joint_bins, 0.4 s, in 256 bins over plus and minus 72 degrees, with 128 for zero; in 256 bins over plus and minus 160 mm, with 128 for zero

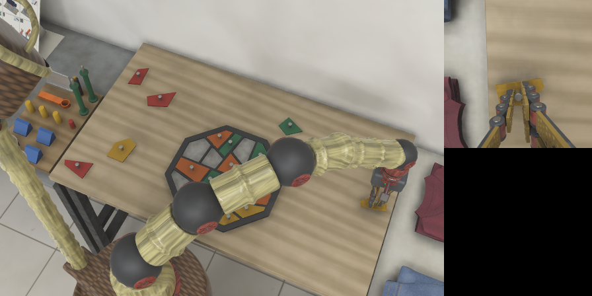R joints 30 47 21 57 0 54 -46, 684 -381 50, 0 0 -100, -27 96 0, 10. Torso joints 266. Base. Camera -194 -434 1550, 42 32 -85, 59 -81 -1

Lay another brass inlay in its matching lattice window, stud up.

123 105 138 152 128 117 101 0 128 128 128 128
